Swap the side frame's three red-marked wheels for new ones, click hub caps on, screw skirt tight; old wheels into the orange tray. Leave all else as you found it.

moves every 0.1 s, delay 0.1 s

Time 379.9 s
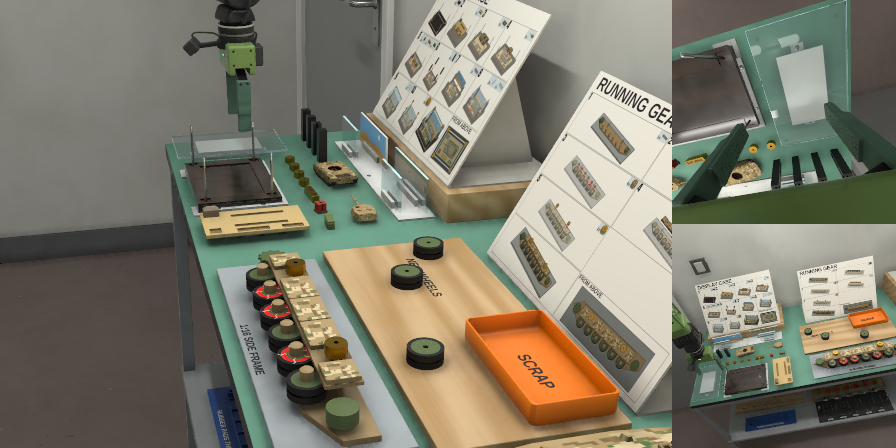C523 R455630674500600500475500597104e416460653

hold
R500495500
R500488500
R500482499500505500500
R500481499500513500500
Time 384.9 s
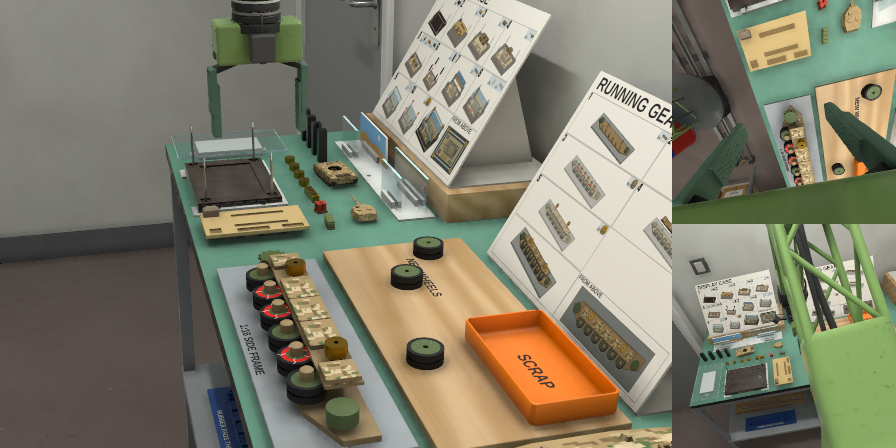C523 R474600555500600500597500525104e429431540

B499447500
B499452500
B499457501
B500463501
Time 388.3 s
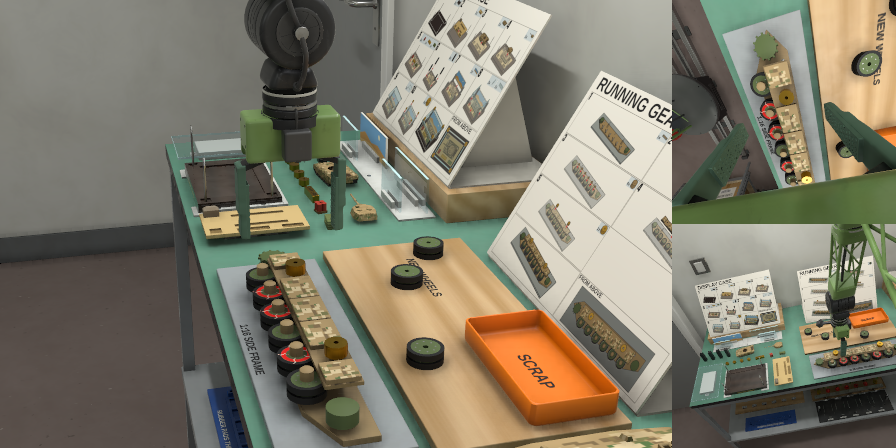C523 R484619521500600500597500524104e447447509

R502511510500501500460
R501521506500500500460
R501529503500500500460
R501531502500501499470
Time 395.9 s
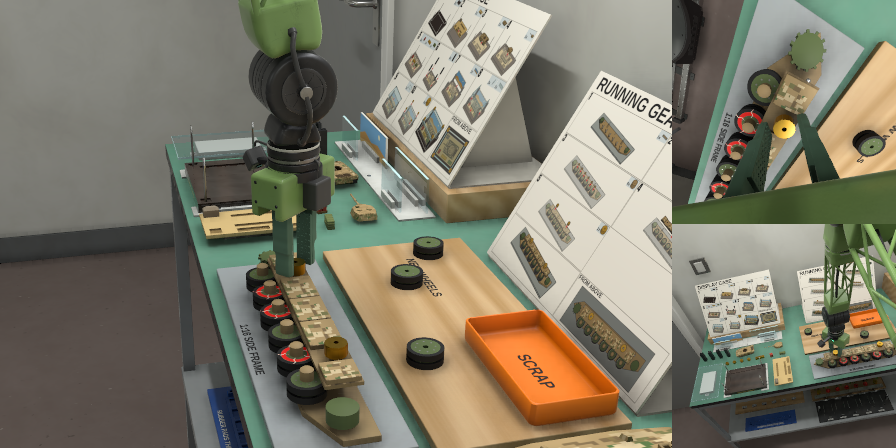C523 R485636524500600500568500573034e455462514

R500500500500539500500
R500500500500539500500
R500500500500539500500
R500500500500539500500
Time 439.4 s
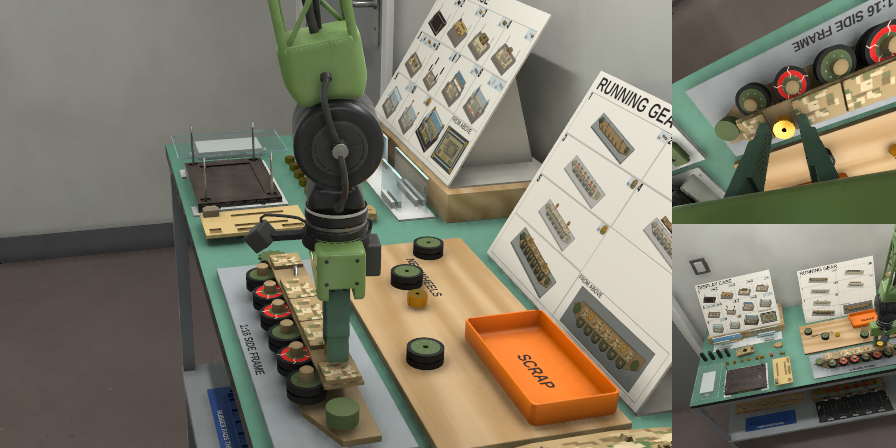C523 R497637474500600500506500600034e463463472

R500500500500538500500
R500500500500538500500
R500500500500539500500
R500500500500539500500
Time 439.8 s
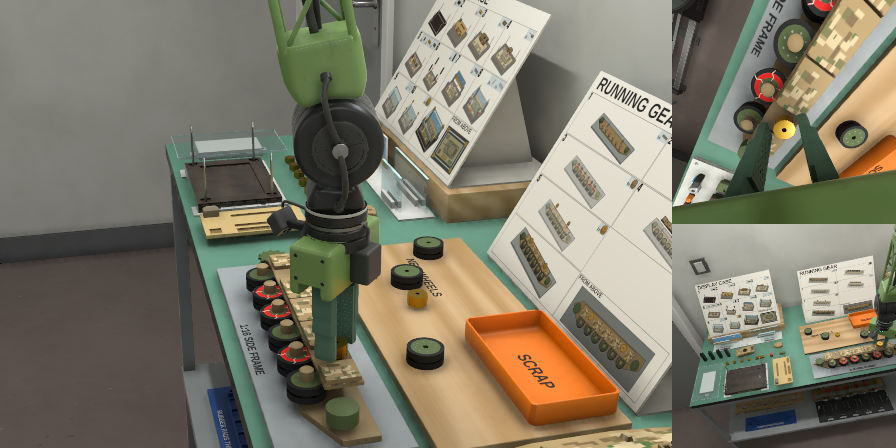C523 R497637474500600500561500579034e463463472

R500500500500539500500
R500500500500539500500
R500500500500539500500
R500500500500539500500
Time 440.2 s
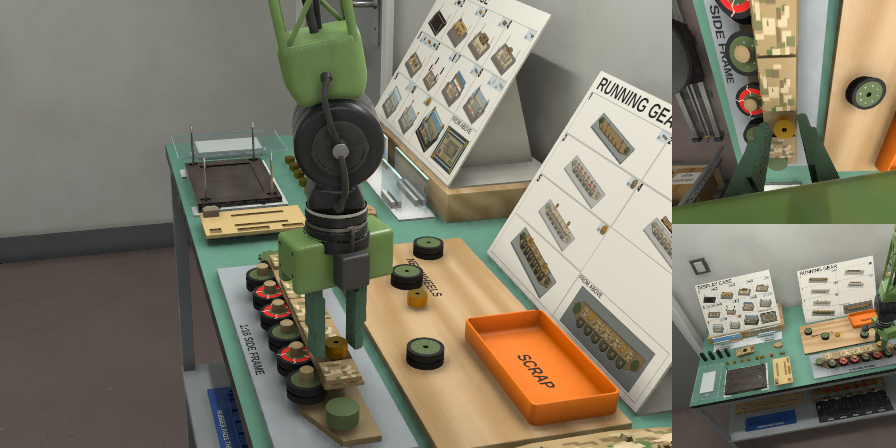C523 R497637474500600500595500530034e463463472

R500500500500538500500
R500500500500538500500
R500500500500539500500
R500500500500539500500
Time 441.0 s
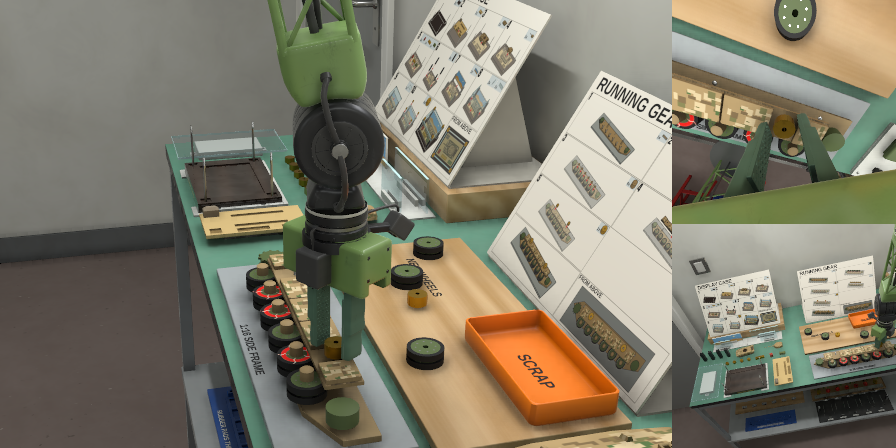C523 R497637474500600500562500422034e463463472

R500500500500536500500
R500500501499522500500
R500500500499507500500
R500500500500501500500
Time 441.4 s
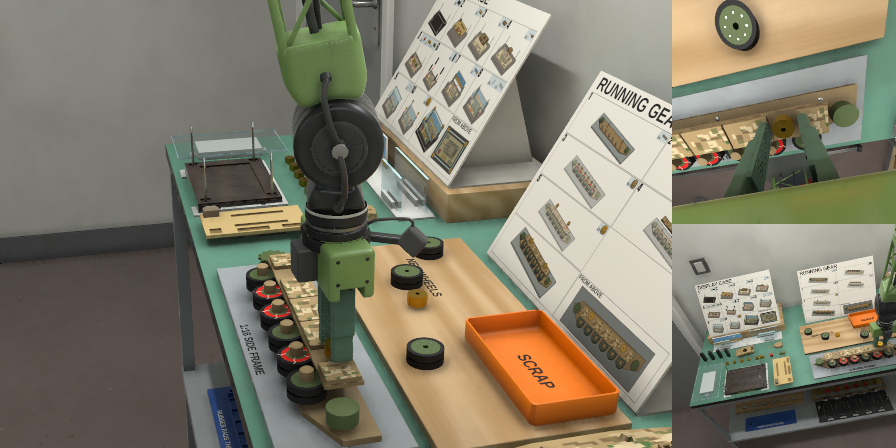C523 R497637474500600500525500403034e463463472

hold
hold
R500500500500492500466
R500500500500482500500
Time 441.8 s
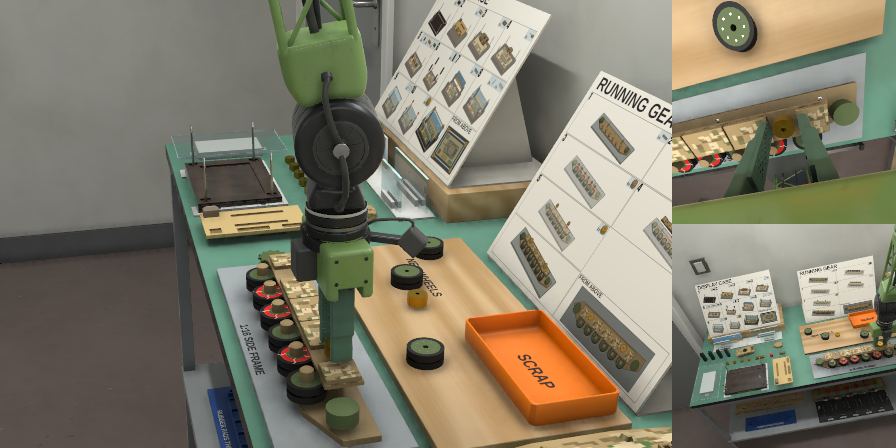C523 R497637474500600500527500404034e463463472

R500500500500472500500
R500500500500465500500
R500500500500462500500
R500500500500461500500
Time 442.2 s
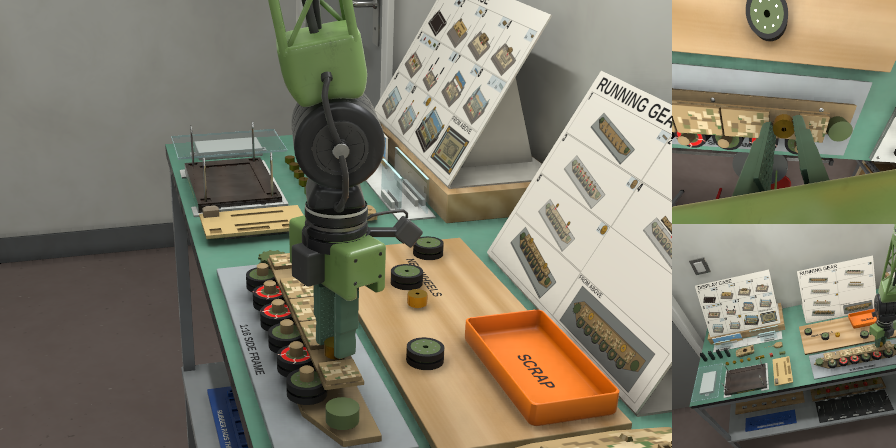C523 R497637474500600500561500421024e463463472

R500500500500461500500
R500500500500461500500
R500500500500461500500
R500500500500461500500
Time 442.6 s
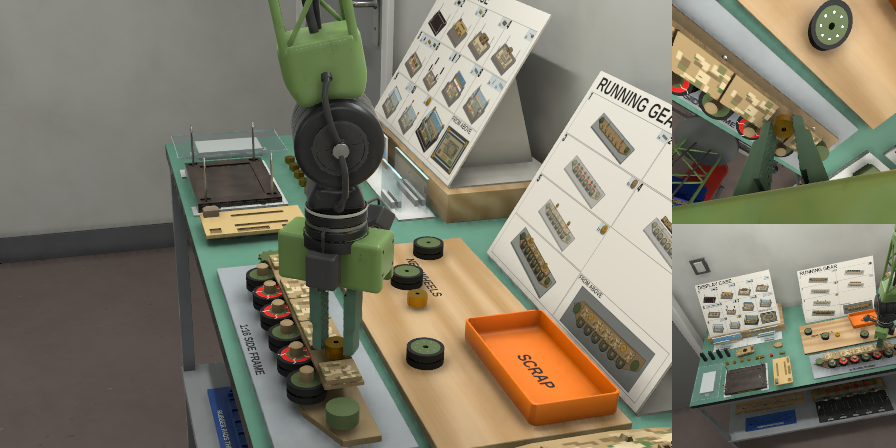C523 R497637474500600500597500476024e463463472

R500500500500461500500
R500500500500461500500
R500500500500461500500
R499500500500461500500
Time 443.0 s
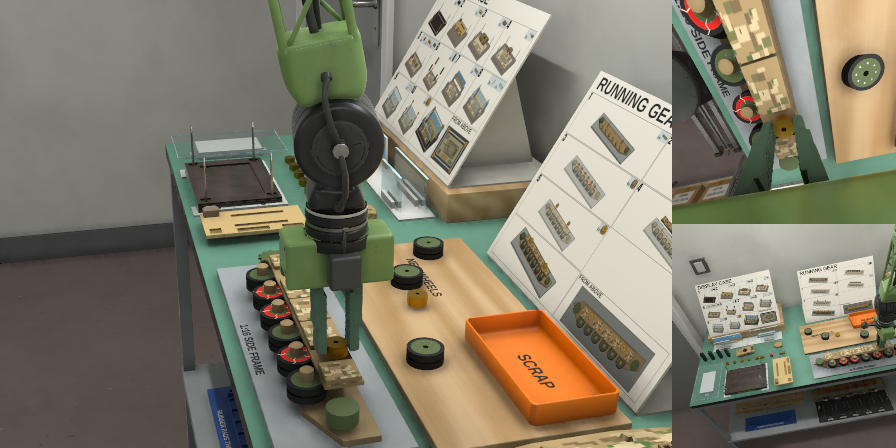C523 R497637474500600500593500536024e463463472

R499500500500461500500
R499500500500461500500
R499500500500461500500
R499500500500461500500
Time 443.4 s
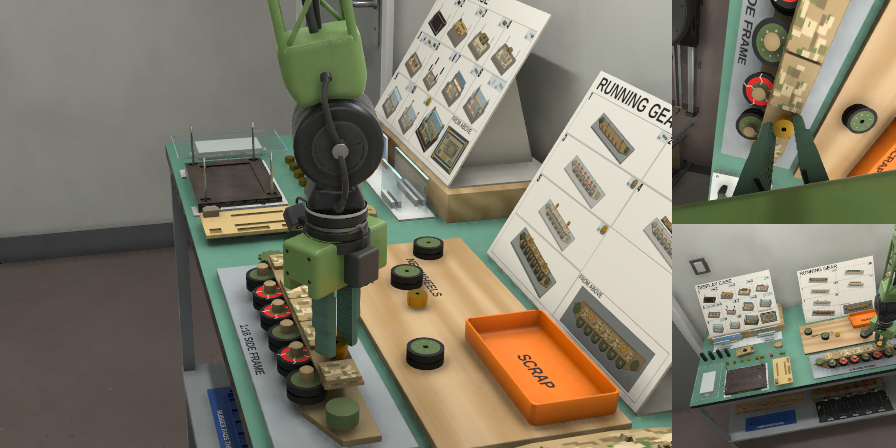C523 R497637474500600500557500582024e463463472

R499500500500461501500
R499500500500461501500
R499500500500461500500
R499500500500461500500
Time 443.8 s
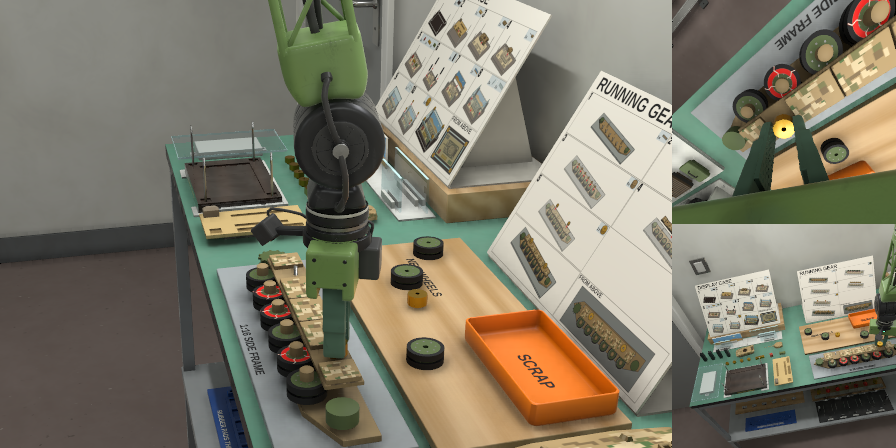C523 R497637474500600500500500600024e463463472

R499500500500461500500
R499500500500461500500
R499500499500461500500
R499500499500461500500
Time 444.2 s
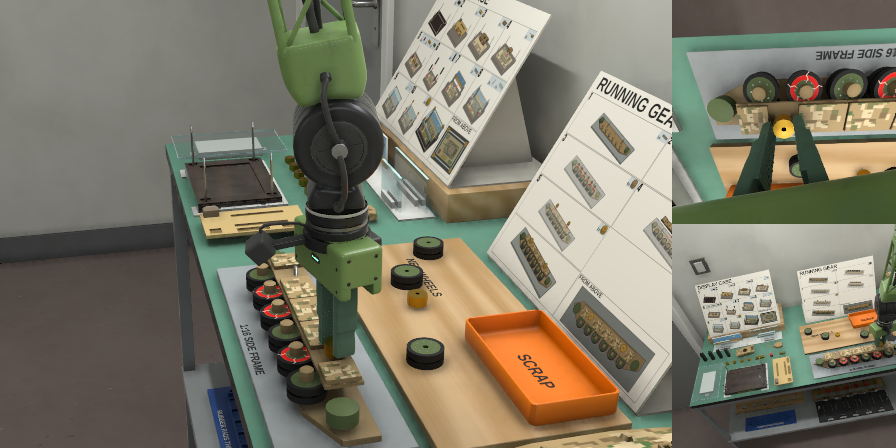C523 R497636474500600500443500582024e463463472

R499500499499461500500
R499500499499461500500
R499500499500461500500
R499500499500461500500
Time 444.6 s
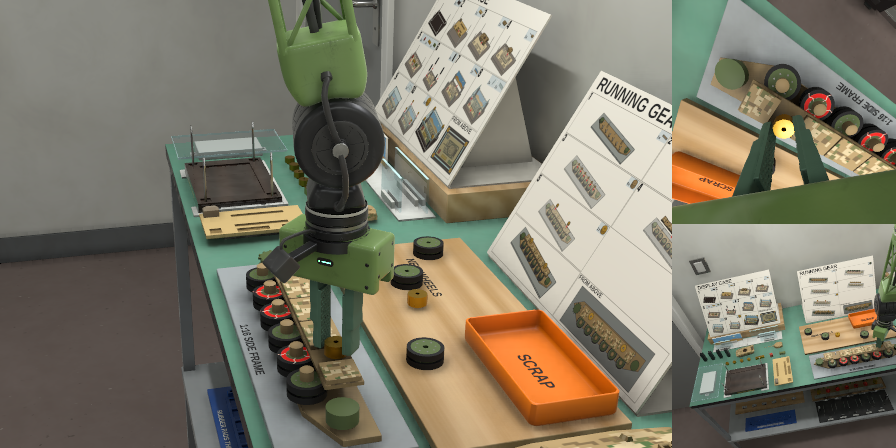C523 R497636474500600500406500535024e463463472

R499500499500461500500
R500500499499461500500
R500500499499461500500
R500500499500461500500
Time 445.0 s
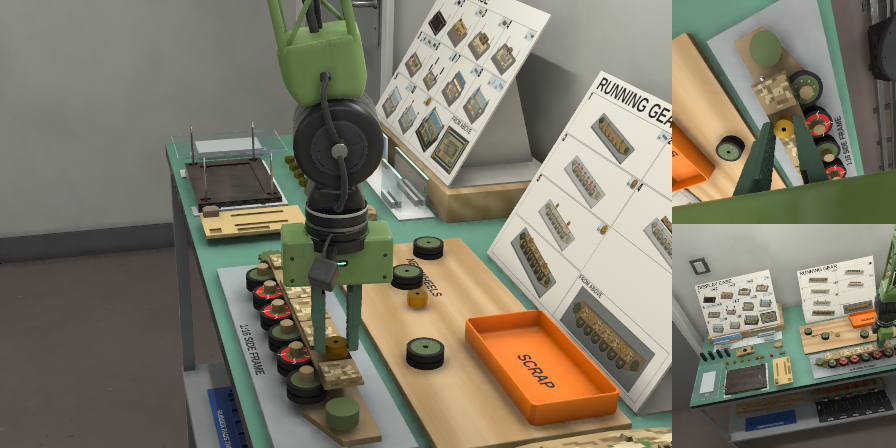C523 R497636474500600500403500476024e463463472

R500500499500461500500
R500500499500461500500
R500500499500461500500
R500500499500461500500
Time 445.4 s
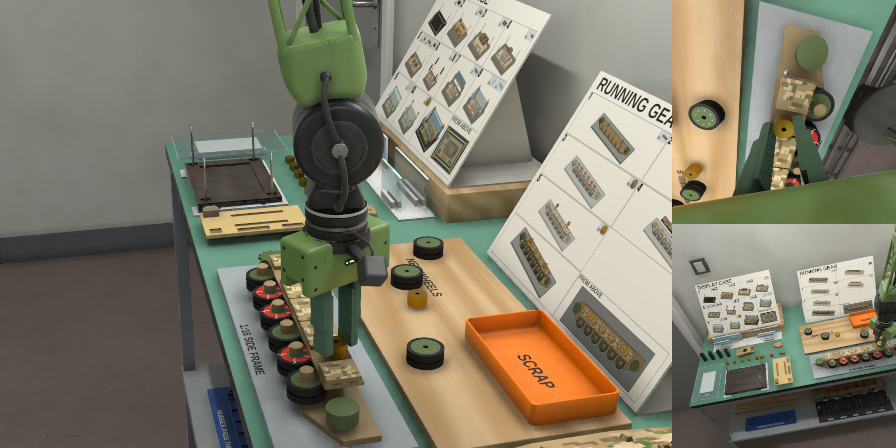C523 R497636474500600500434500425024e463463472

R500500499500461500500
R500500499500464500500
R500500499500478500500
hold
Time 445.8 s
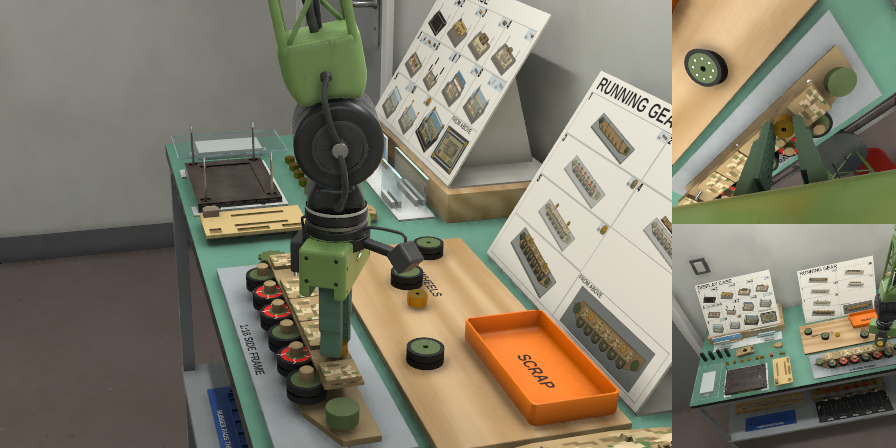C523 R497636474500600500483500402024e463463472

hold
hold
R500500500500500500500
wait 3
R500500500500509500510
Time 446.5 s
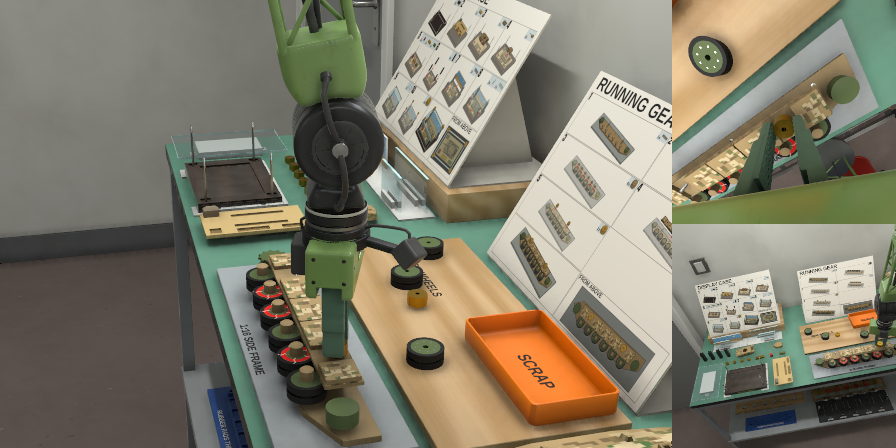C523 R497636474500600500486500401024e463463472

R500500500500519500500
R500500500500528500500
R500500500500535500500
R500500500500538500500
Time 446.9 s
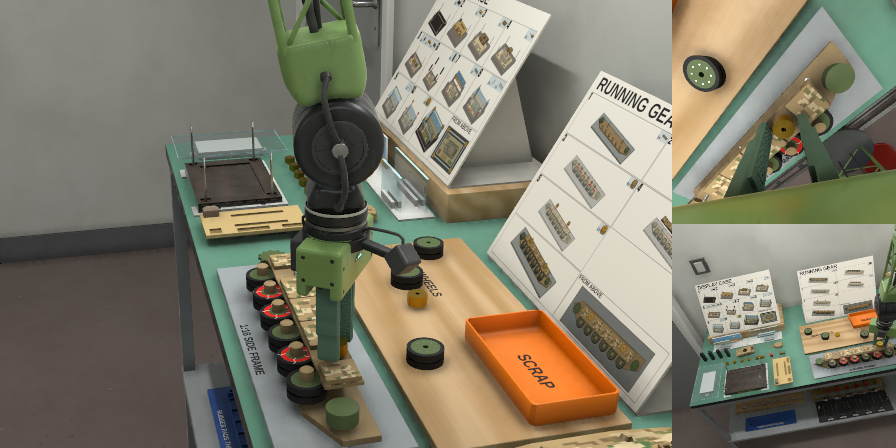C523 R497636474500600500454500411034e463463472

R500500500500539500500
R500500500500539500500
R500500500500539500500
R500500500500539500500
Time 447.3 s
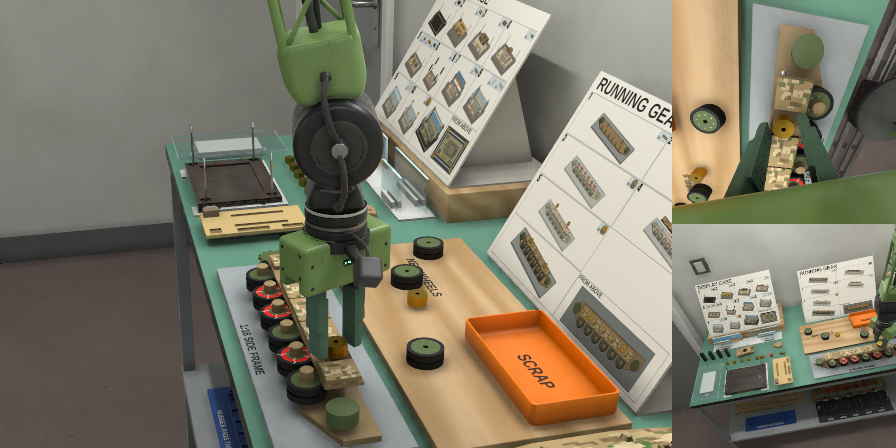C523 R497636474500600500412500453034e463462472

R500500500500538500500
R500500500500538500500
R500500500500539500500
R500500500500539500500
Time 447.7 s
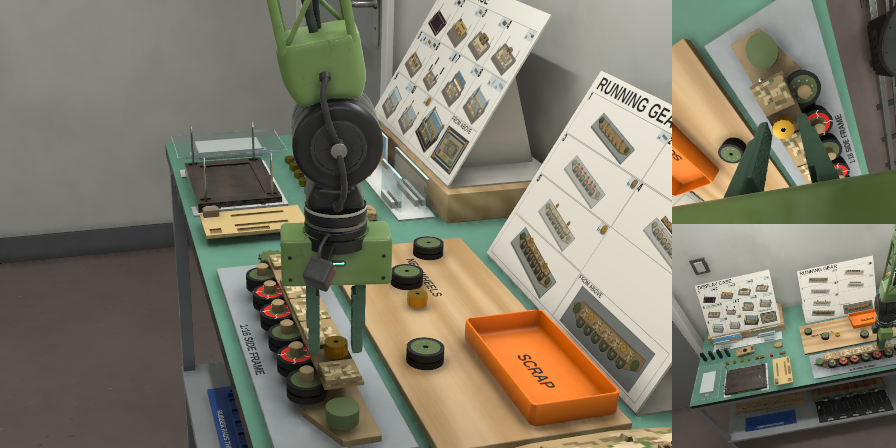C523 R497636474500600500401500511034e463462472

R500500500500539500500
R500500500500539501500
R500500500500539501500
R500500500500539500500
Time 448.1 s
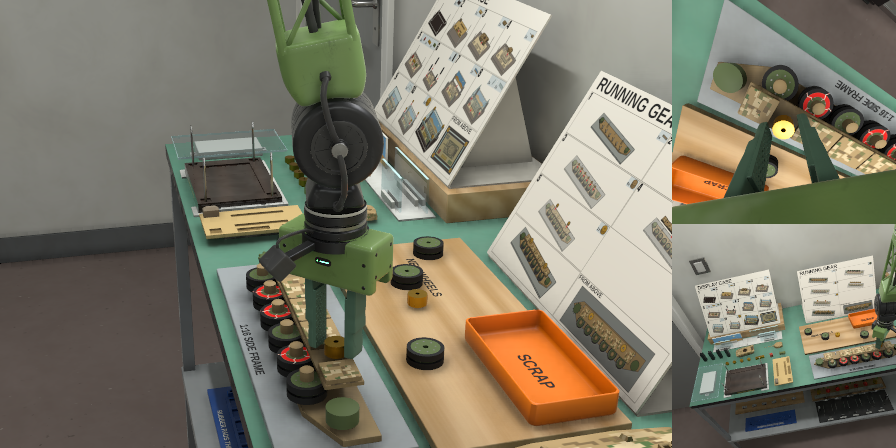C523 R497636474500600500424500565034e463463472

R500500500500538500500
R500500500500538500500
R500500500500539500500
R500500500500539500500
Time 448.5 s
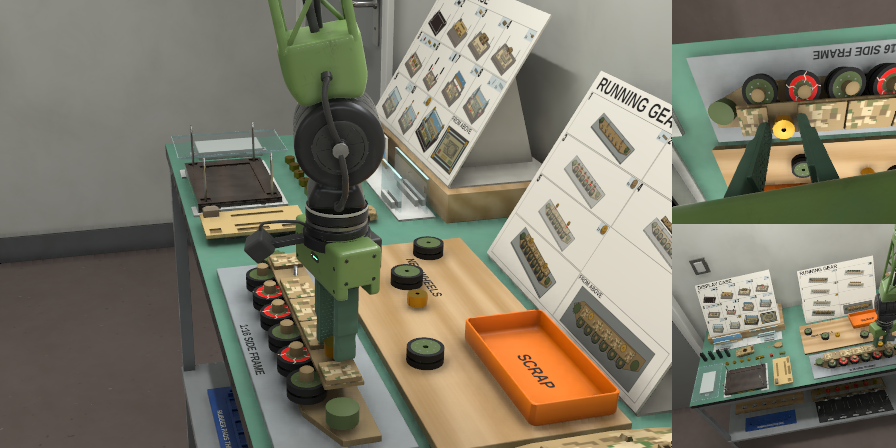C523 R497636474500600500467500594034e463463472

R500500500500539500500
R500500500500539500500
R500500500500538500500
R500500500500538500500
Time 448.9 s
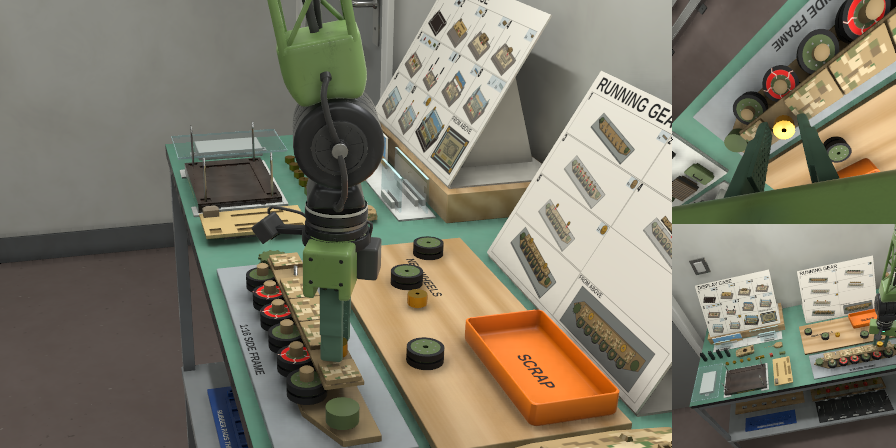C523 R497636474500600500534500594034e463462472

R500500500500539500500
R500500500500539500500
R500500500500539500500
R500500500500539500500
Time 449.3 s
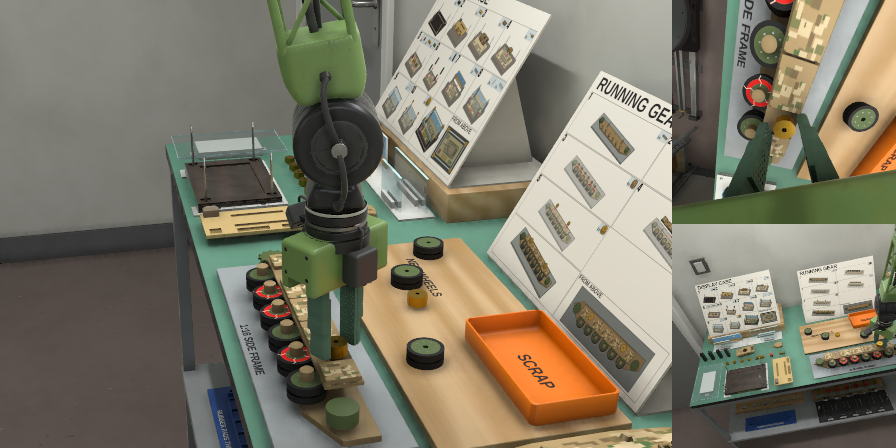C523 R497636474500600500581500559034e463462472

R500500500500539500500
R500500500500539500500
R500500500500538500500
R500500500500538500500
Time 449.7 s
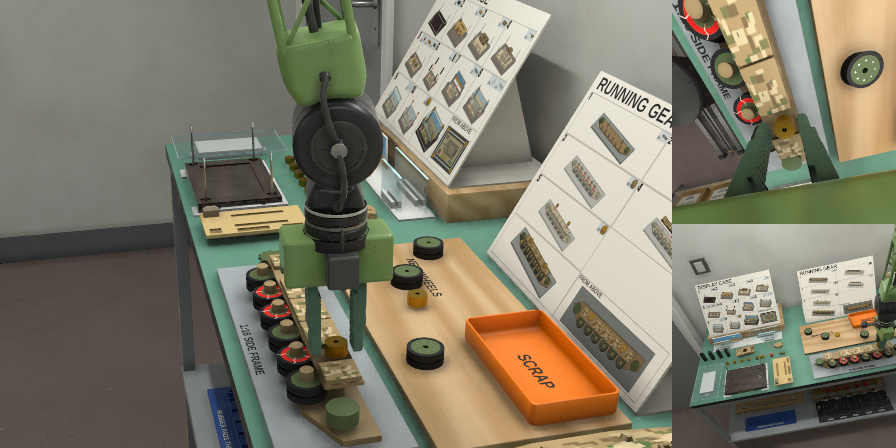C523 R497636474500600500600500502034e463462472

R500500500500539500500
R500500500500539500500
R500500500500539500500
R500500500500539500500
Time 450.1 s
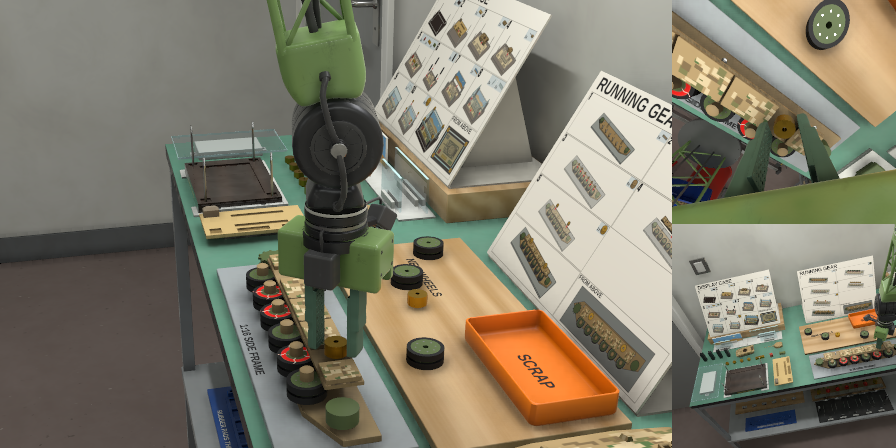C523 R497636474500600500584500446034e463462472

R500500500500538500500
R500500500500538500500
R500500500500536500500
R500500500500523500500
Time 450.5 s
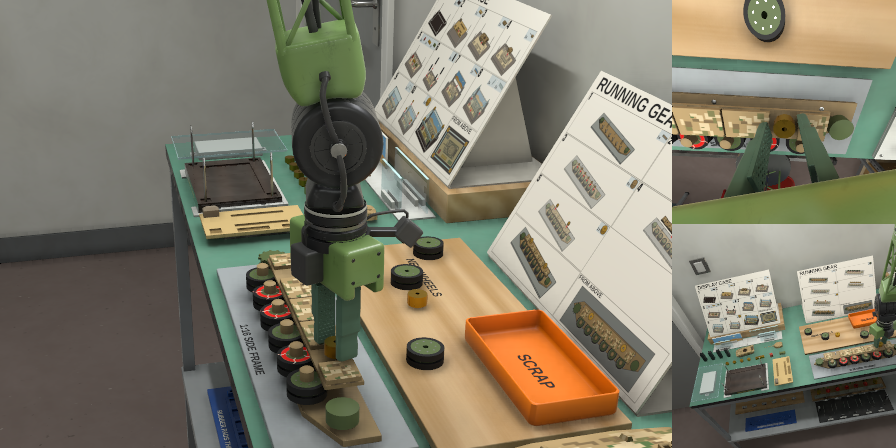C523 R497636474500600500539500408034e463462472

hold
hold
hold
R500500500500491500466
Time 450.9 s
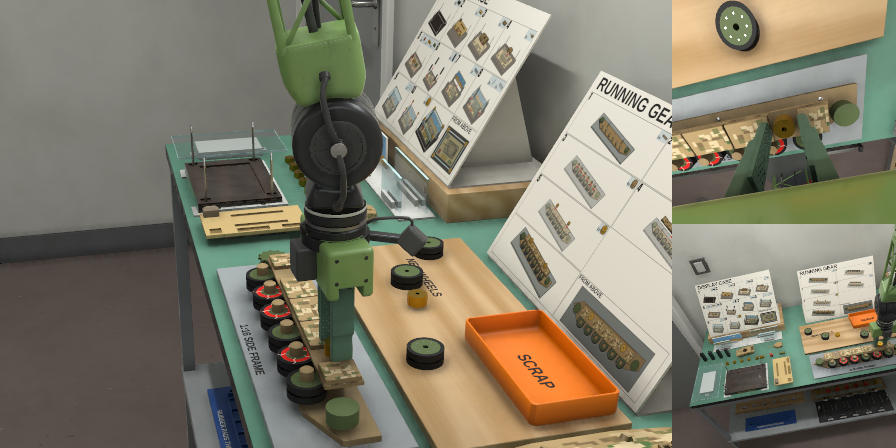C523 R497636474500600500527500404034e463462472

R500500500500482500500
R500500500500473500500
R500500500500465500500
R500500500500461500500
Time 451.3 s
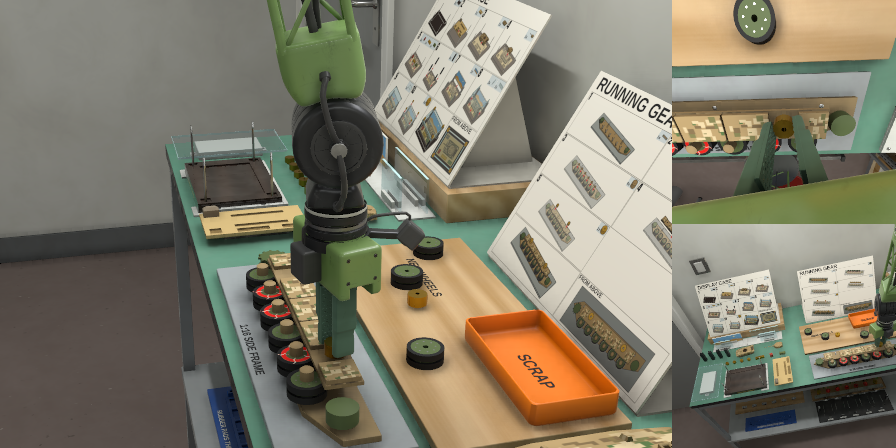C523 R497636474500600500550500413023e463462472

R500500500500461500500
R500500500500461500500
R500500500500461500500
R500500500500462500500
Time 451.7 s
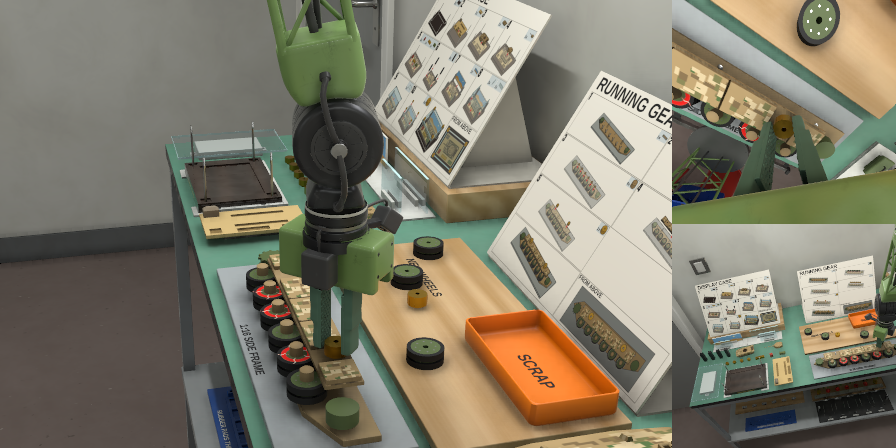C523 R497636474500600500593500464022e463462472

R500500500500462500500
R500500500500461500500
R500500500500461500500
R500500500500461500500
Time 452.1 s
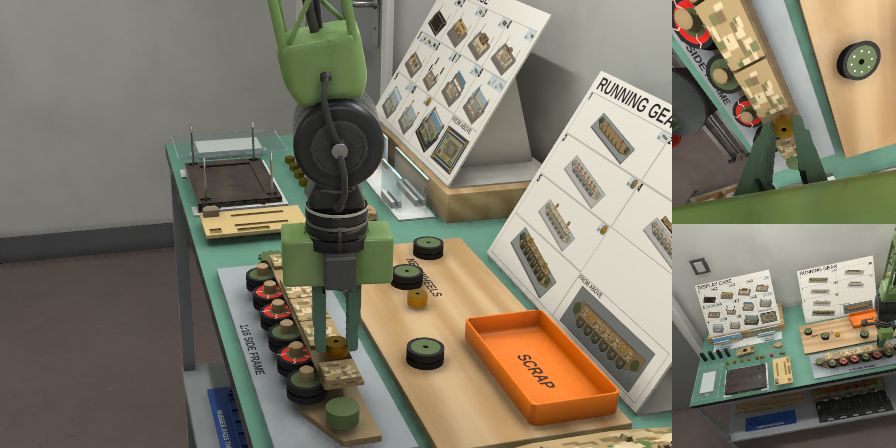C523 R497636474500600500597500523022e463462472

R500500500500461500500
R500500500500462500500
R499500500500462500500
R499500500500461500500
